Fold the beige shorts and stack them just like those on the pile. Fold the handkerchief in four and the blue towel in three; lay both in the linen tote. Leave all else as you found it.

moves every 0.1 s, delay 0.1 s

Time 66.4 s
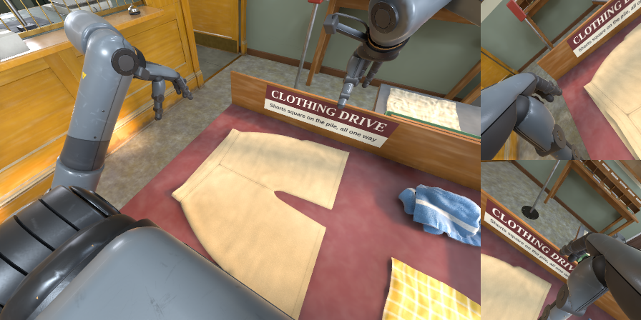C551 R565565359499600499551501586096t517487622i529606623m506607625r482607621e602528264 L452580369501600500449501414096t517513622i529394623m506393625r482393621e406597297 E531551

hold
hold
hold
R506512502t500501501i500499501m500498500r500498500 L508509506t500499500i500501500m500502500r500502500e491493496
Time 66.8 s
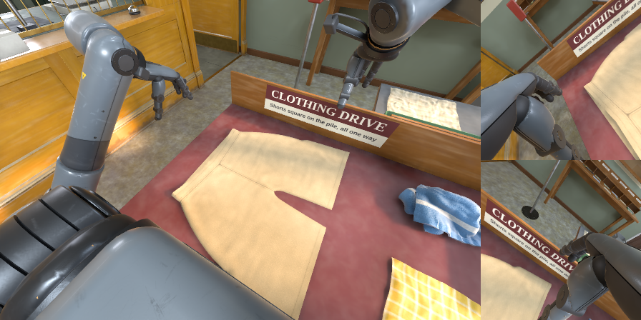C551 R565565359499600499551501586096t517487622i529606623m506607625r482607621e602528263 L452580369501600500449501414096t517513622i529394623m506393625r482393621e406597296 E531551

R512526506t500507502i499493501m500493500r501493500 L517520513t500493502i499507501m500507500r501507500e490491496
R516532509t500511502i499489501m500488500r501488500 L520525517t500489502i499512501m500512500r501512500e497496500
R516532509t500514501i499486500m500488500r501489500 L521525517t500486501i499514501m500512500r501512500
R515531508t500512500i499488500m500488500r501489500 L520524516t500488500i499512500m500512500r501512500
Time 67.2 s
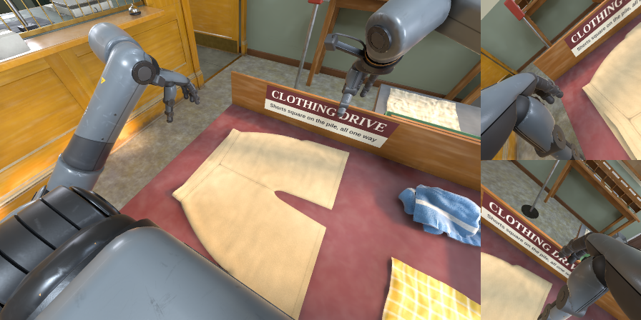C551 R569574361500600499551501586089t517493624i528598625m506600625r483599621e603532263 L458587373501600500449500414089t517507624i528402625m506400625r483401621e404595296 E531551

R514530507t500509499i499488500m500488500r501488500 L519524515t500491500i499511500m500512500r501512500
R514530507t500510500i499494500m500488500r501488500 L519524515t500490500i499509500m500511500r501511500
R514530508t500506500i500495500m500495500r500495500 L520524516t500491500i500504500m500502500r501506500
R515531508t500505500i500497500m500496500r500497500 L520524516t500500499m500501500r500501500
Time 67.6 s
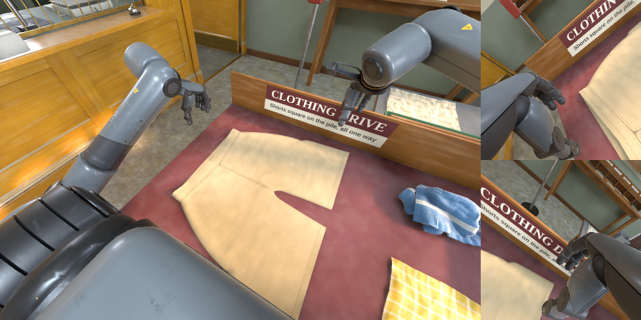C551 R576588364499600499551501586060t517508623i527583625m506584625r484584621e605538264 L466598380501600500449500414060t517492624i527417625m506416625r484416621e406596299 E531551

R515530507t500506500i500496500m500499500 L520523516t500498500i500501500m500503500r500501500
R515530507t500501500i500499500 L520523516t500492499i500506499
R514531507501500499500t500504500i500497500m500498500r500499500 L520524515t500498500i500501500m500502500
R514531508t500499500i500501500m500499500 L519524515t500494500i500503500m500503500
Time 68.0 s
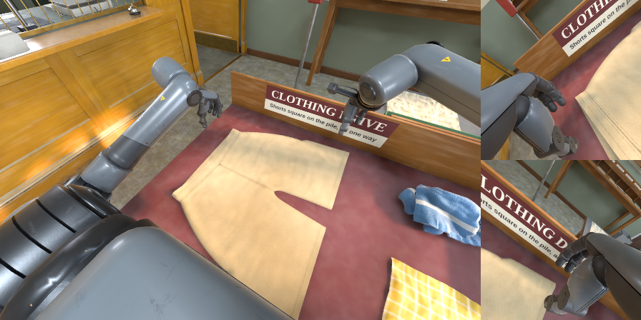C551 R582601368499600499551501586050t517514624i527580625m506581625r484581621e604545264 L475608387501600500449500414051t517487624i527420625m506419625r484418621e411597303 E531551

R515530508i500501500 L519523516t500503500i500498500m500501500
R514530508 L520523516
R514531507 L520524515i500498500m500499500
R515530507 L519524515500500501500
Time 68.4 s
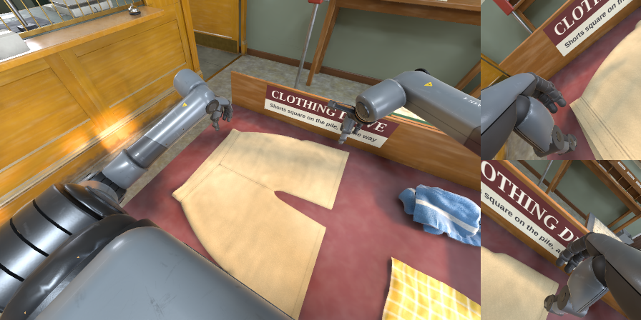C551 R588615371500600499551500586050t517514624i527580625m506580625r484581621e603551266 L484619394501600500449500414049t517486623i527420624m506420625r484419621e417599307 E531551

R515530507 L519524516
R514531508 L520523516
R513529507 L519522514
R508517504 L511513509
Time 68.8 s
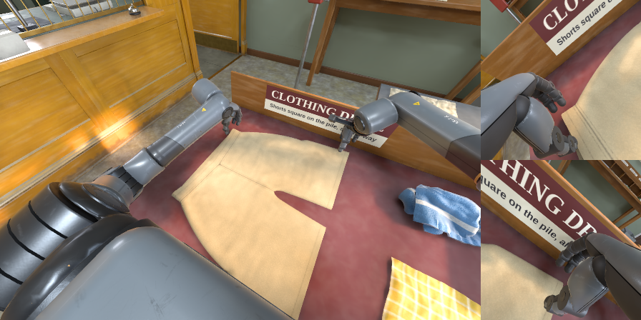C551 R594628374500600500551500586051t517513624i527580625m506580625r484581621e599558268 L492629401500600499449499414051t517487623i527419625m506420625r484419621e425601312 E531551

R503505501
hold
L499499499
hold
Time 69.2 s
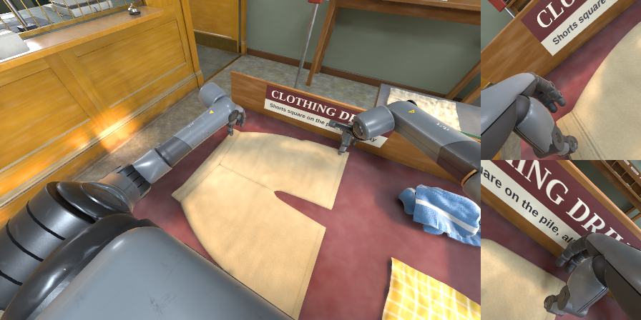C551 R597633375500600500551500586051t517513624i527580625m506580625r484581621e598561269 L495633404500600500449499414051t517487623i527419625m506420625r484419621e428602313 E531551

hold
R502506503 L501507502
R503512505 L502513504
R502515504 L502515504
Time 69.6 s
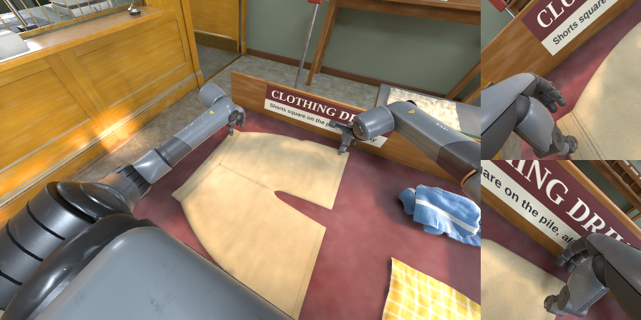C551 R597634376500600500551500586051t517513624i527580625m506580625r484581621e597561270 L495634404500600500449500414051t517487623i527419625m506420625r484419621e429602313 E531551

R502514503 L502513503
R501511502 L501511501
R500509501 L500509500
R500508500 L500507499
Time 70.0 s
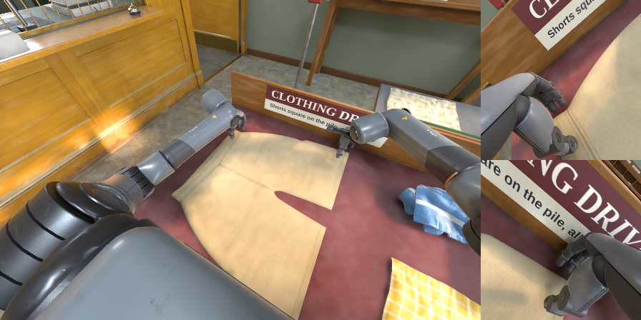C551 R598640377500600500551500586051t517513624i527580625m506580625r484581621e593565271 L496640405500600500449499414051t517487623i527419625m506420625r484419621e430603313 E531551

R500507499 L500506500
L500505500
hold
hold
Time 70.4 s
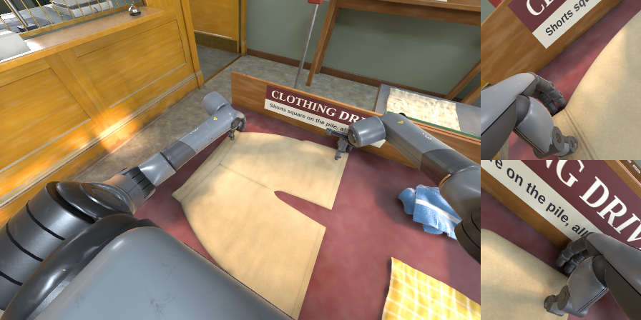C551 R598642377500600500551500586051t517513624i527580625m506580625r484581621e592566272 L496641406500600500449500414052t517487623i527419625m506420625r484419621e431603313 E531551

hold
Lt500499501
R500501501
R500503501
R499504501 L499504500
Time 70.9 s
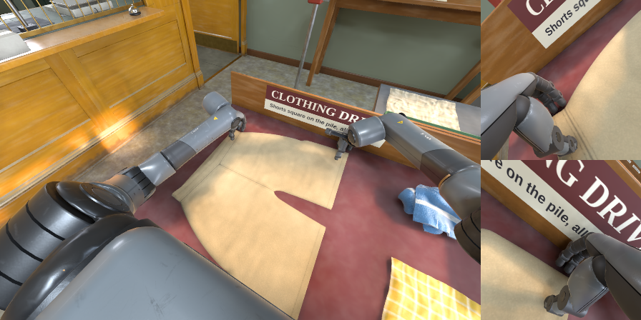C551 R598642378500600500551500586051t517513624i527580625m506580625r484581621e592566272 L496641406500600500449499414051t516487624i527419625m506420625r484419621e431603313 E531551

Lt501499500
hold
Lt501500500
hold
Rt500502500i500499500m500499500r500495500 Lt500498500i500501500m500501500r500505500
Rt501507500i500496500m500498500r501494500 Lt501493500i500504500m500502500r501507500
Rt500502500i500499500m500499500r500497500 Lt500498500i500501500m500501500r500504500
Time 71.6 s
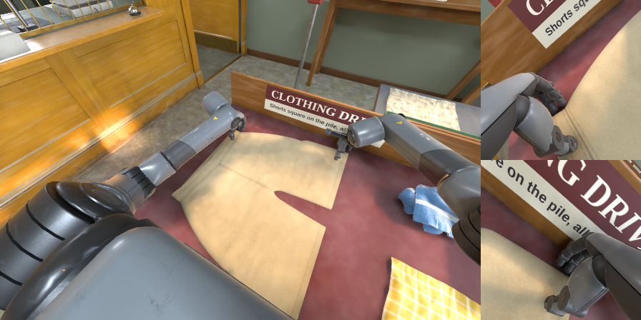C551 R598643378500600500551500586051t516513624i527580625m506580625r484580621e592566272 L496641406500600500449499414051t517487624i527420625m506420625r484420621e431603313 E531551

Rt501507500i500496500m500498500r500497500 L500504500t501492499i500504500m500502500r500503500
R501502501t500499500i500501500m500499500r500503500 Lt501488498i500505499m500503499r500502500
Ri500501500m500500499 Lt501490499
Rt500502500i500499500m500499500r500498500 Lt501487498i500506499m500505499r500503500
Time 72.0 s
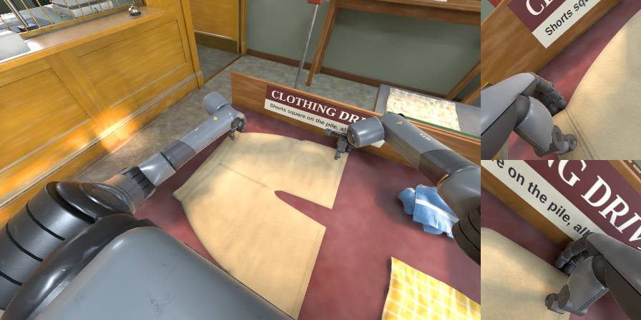C551 R598643378500600500551500586045t517516624i526577625m506578625r485576621e592566272 L496641406500600499449499414043t517483623i526424624m506422624r485425621e431603313 E531551

Rt500507500i500496500m500498500r501494500 Lt500491499i500504500r500503500
Rt500504500m500496500r500497500 Lt501489499i500505500m500504500r500503500
Rt501509499i500496500m500498500r500497500 Lt500493499m500503500r500504500
Rt500501500i500499500m500498500r500501500 Lt500497500r500504500
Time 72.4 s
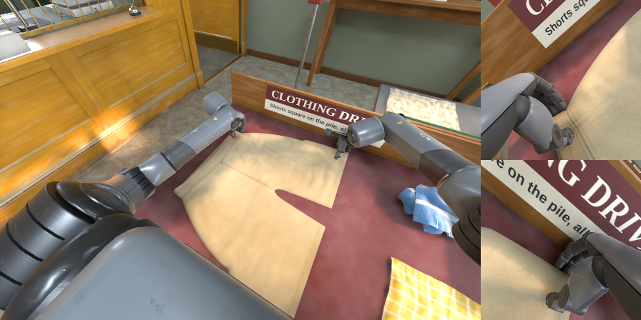C551 R598643378500600500551500586040t517519624i526575625m506576624r485573621e592566272 L496641406500600500449499414029t517474622i526430624m506427624r485429621e431603313 E531551

Lm500502500r500504500
Rt499500500i500499500m500500501r500498500 Lt500500501i500500501r500502500
Rt500507499i500495500m500499500r500495500 Lt500503501i500498501m500500501r500499500
Rt501514497i499492499m500496499 Lt500505501i500497501m500499501r500495500
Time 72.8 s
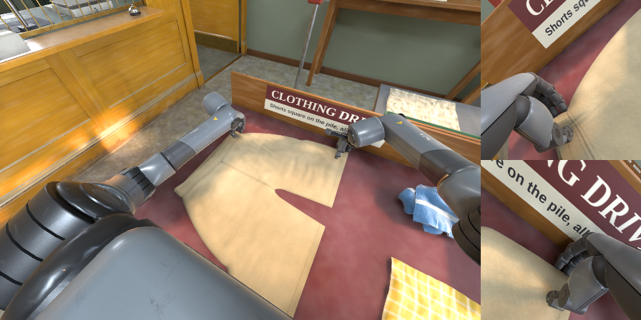C551 R598643378500600500551500586037t517521624i526573625m506574625r485572621e592566272 L496641406500600500449500414025t517472623i525432624m506430624r486433621e431603313 E531551

Rt501516496i499492498m500495498r500496500 Lt500506501i500497500m500498501
Rt501509498i500495499m500496499r500497500 Lt499507501m500499500
Rt500502500i500498500r500497500 Lt499507501
Lt499503501i500501500m500502500r500501500
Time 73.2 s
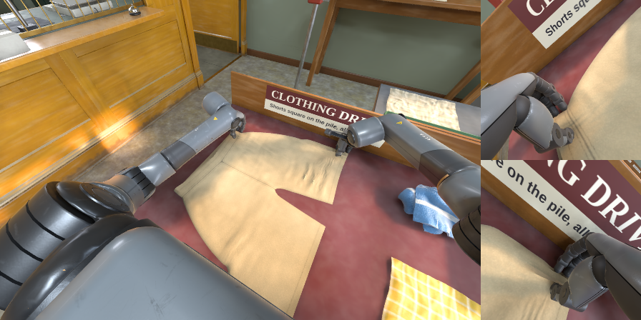C551 R598643378500600500551500586020t518532621i525566624m506570623r486567621e592566272 L497641406500600500449500414031t517475623i526429624m506428625r485428621e431603313 E531551

Rt500499501m500500501r500498500 Lt500498500m500501500r500505500
Rt500499501i500500501r500498500 Lt500493499i500503499m500502499
Rt500499501 Lt501489498i500506499m500503499r500504500
Rt500502500i500498500m500498500r500498500 Lt501484496i499508498m500505499
Rt500501500r500498500 Lt502483495i499509498m500505499r500502500
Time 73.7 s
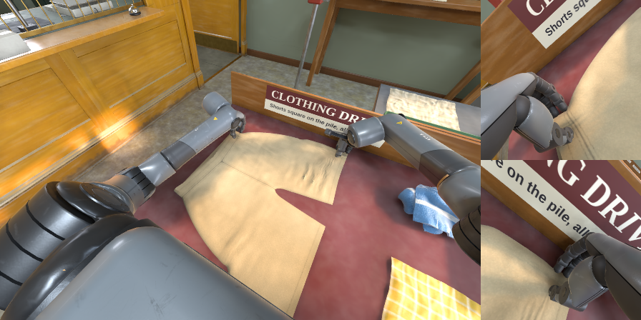C551 R598643378500600500551500586023t517529623i525567625m506570624r486564621e592566272 L496641406500600500449500414024t517472623i525432624m506430624r486433621e431603313 E531551

Rt500505499i500496499m500497500 Lt502480493i499511497m500507498r500502500
Rt500510497i500494498m500496499 Lt501486495r500503500
Rr500499500 Lt501492498i500506499r500503500
Rt501514496i499492498m500496499 Lm500503500r500503500
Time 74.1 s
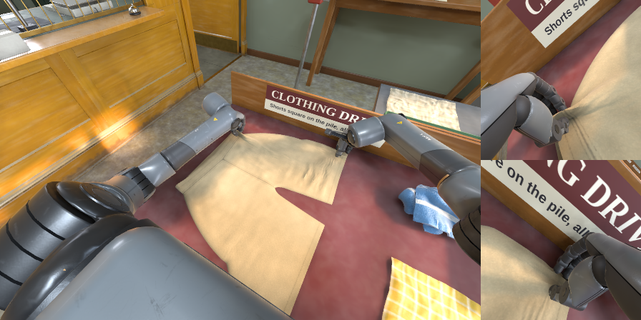C551 R598643378500600500551500586018t517531623i525565624m506567624r486563621e592566272 L496642406500600500449500414004t518458619i525439622m506436623r486436621e431603313 E531551

Rt502517494i499490497m500496498 Lm500504500r500503500
Rt502520492i499487496m500494498r500499500 Lt501488495i499510497m500505499r500503500
Rt502518492i499488496m500494498r500498500 Lm500505499
Rt502517493i499487496m500494499 Lt502483492i499513496m500507498r500502500
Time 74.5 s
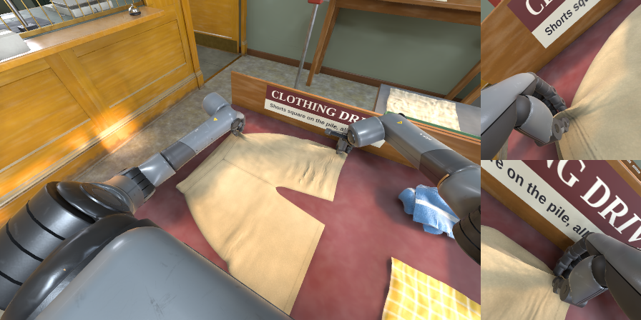C551 R598643378500600500551500586003t518543619i525559623m506563623r486562621e592566272 L496642406500600500449500414003t518458620i525439623m506438623r486439621e431603313 E531551

Rt502517492m500494498r500498500 Lt502481492i499514496
Rt502517492i499485494m500493498r500497500 Lt502481491i499515495m500507497
Rt502517492r500497500 Lt502480490m500508497r500502500
Rt502518492i499484494m500493498 Lt502479490i499516494
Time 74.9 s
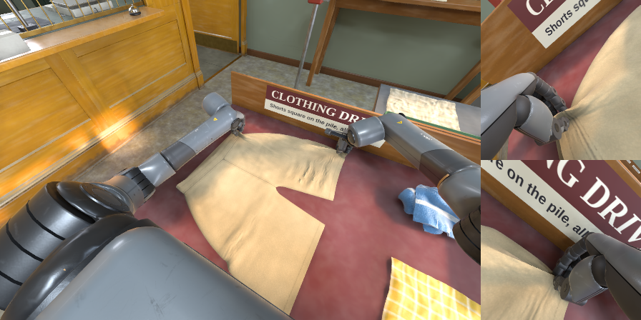C551 R598642378500600500551500586000t518545619i525559624m506560623r486558621e592566272 L497641406500600500449500414002t518457620i525439624m506439623r486441621e431603313 E531551

Rr500498500
Ri499483494m500492498 Lm500508497r500501500
Rt502519490m500492497r500498500
Ri499482493m500492497 Li499517494
Rt502520490m500492497
Rr500499500 Lr500501500
Rm500491497 Lt503478490m500509497
Rt503521490
Ri499482493r500499500
Rm500491496 Lt503477489i499518493m500509496r500501500
R499495498t503521489i498481492r500499500 L499498499
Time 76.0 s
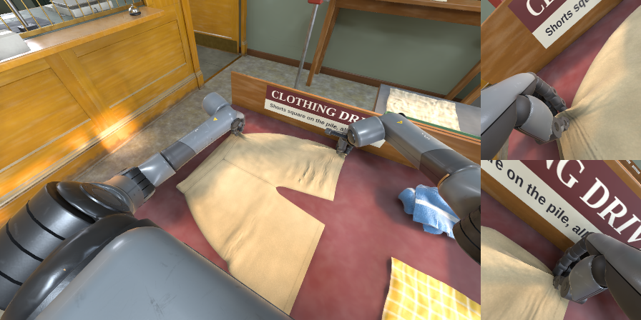C551 R598642378500600501551499586000t518545620i525559624m506559625r487554621e592566272 L497641406500600500449500414001t518457621i525439624m506440624r487444621e431603313 E531551

R497478495t503522489 L498489497
R495463493r500499500 L497481496
R493457490m500491496 L496477494r500501500
R492458488i498481492 L495478492m500509496
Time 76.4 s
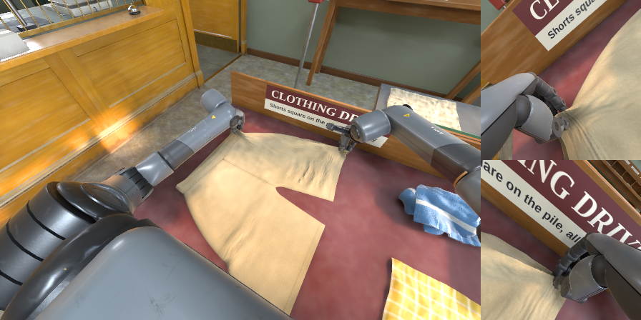C551 R596634375500600500551500586000t518545621i525559625m506559624r487553621e597561269 L496637404500600500449500414001t518457621i525439624m506440624r487445621e429603312 E531551

R492460489e515483488 L495480492
R491463488 L496481492
R490465487 L495481492
R489466485 L494481491
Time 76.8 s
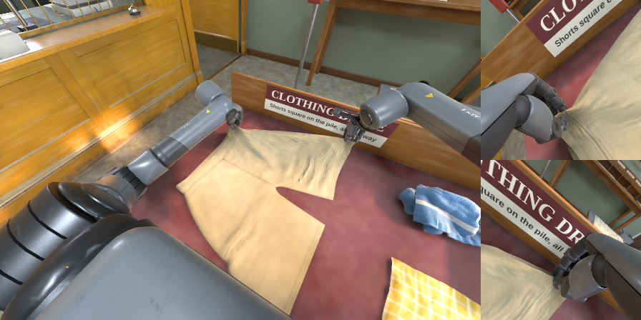C551 R593617371500600500551500586000t518545621i525558625m506559624r487553621e604553264 L494628401500600500449500414001t518457621i525439624m506440624r487445621e426601312 E531551

R488466483r500499500 L494482489
R486467482 L493482489
R485467480 L493482488
R484469478 L492483486
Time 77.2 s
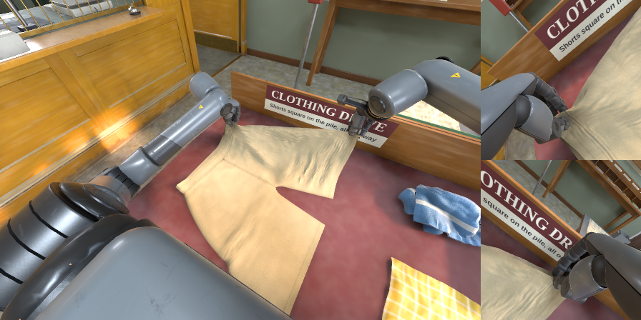C551 R588603364500600500551500586000t518545621i525558625m506559624r487552621e609545259 L491620396500600500449500414001t518457621i525439624m506440624r487446621e422600311 E531551

R484471476 L491484485
R483475475 L491486485
R483478475 L491487485500500500500
R483482474 L491490484
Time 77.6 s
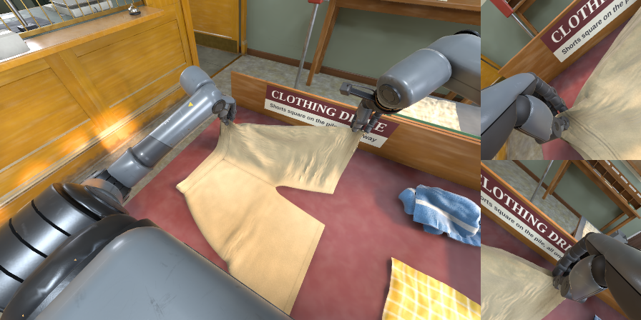C551 R581590353500600500551500586000t518545621i525558625m506559624r487552621e612539254 L487613390500600500449500414001t518457621i525439624m506440624r487446621e418599308 E531551

R482484472 L491491484
R481486471 L491493484
R481487470 L490493484
R481489469 L490494483
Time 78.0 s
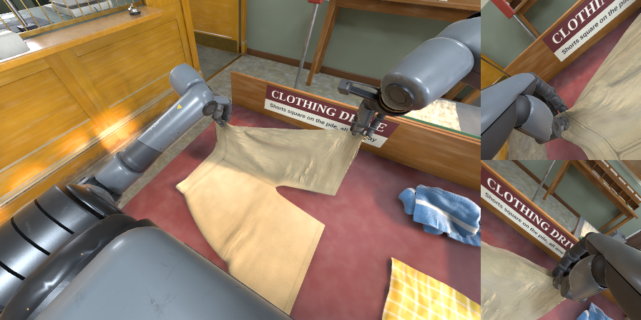C551 R573583341500600500551500586000t518545621i525558625m506559624r487552621e614534248 L483610383500600500449500414001t518457621i525439624m506440624r487446621e414600303 E531551

R481490469500500500500 L490495483
R481492469 L490496482
R482495471 L489497481
R483497473 L489499480
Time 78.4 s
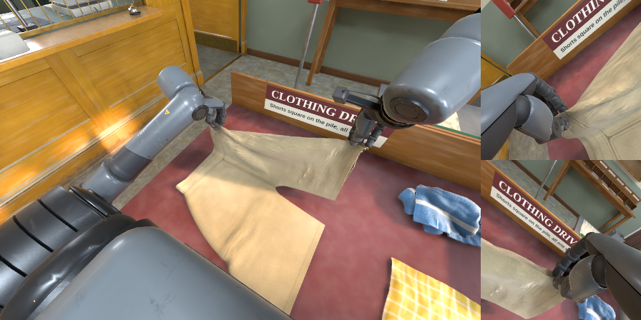C551 R565579328500600501551499586000t518545621i525558625m506559624r487552621e616531243 L479607376500600500449500414001t518457621i525439624m506440624r487446621e410600298 E531551

R485499475 L488500480
R486501477 L487502479
R488503478 L487504478
R491503484 L490503482
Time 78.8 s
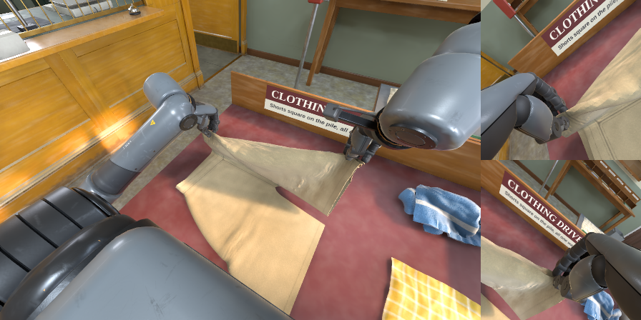C551 R558578317500600500551499586000t518545621i525558625m506559624r487552621e617529241 L474608367500600500449500414001t518457621i525439624m506440624r487446621e406601288 E531551

R496501492 L495501491
hold
hold
R500500501
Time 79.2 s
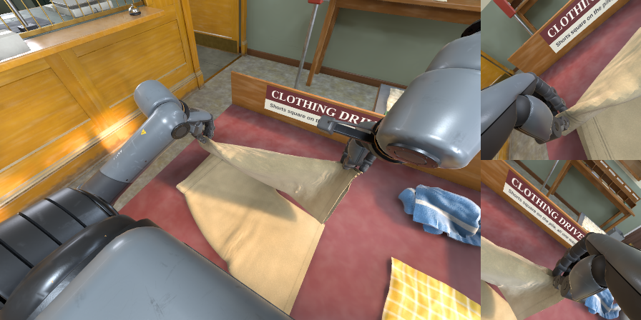C551 R556579312500600500551500586000t518545621i525558625m506559624r487552621e617529240 L471608362500600500449500414001t518457621i525439624m506440624r487446621e404602283 E531551

hold
hold
R499499499
L500500500
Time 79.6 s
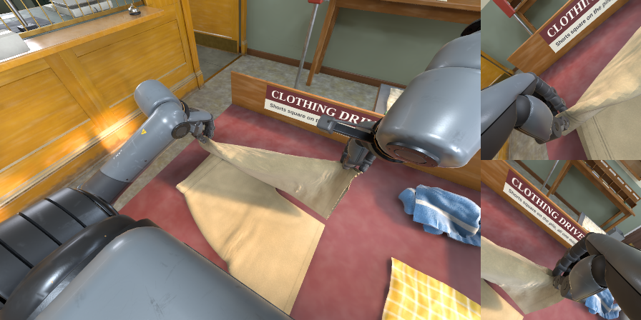C551 R556579313500600500551500586000t518545621i525558625m506559624r487552621e617529240 L471608362500600500449500414001t518457621i525439624m506440624r487446621e404602283 E531551

hold
R500500500
hold
hold
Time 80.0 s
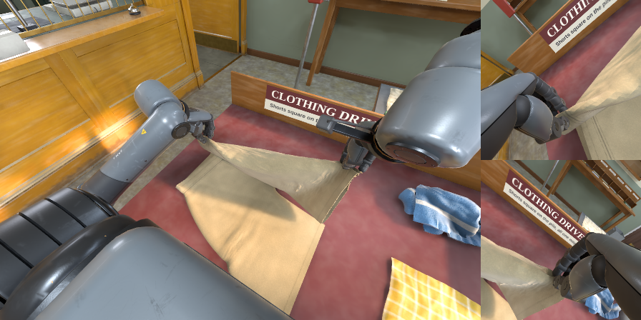C551 R555579312500600500551500586000t518545621i525558625m506559624r487552621e617528240 L471608362500600500449500414001t518457621i525439624m506440624r487446621e404602283 E531551

hold
hold
hold
hold
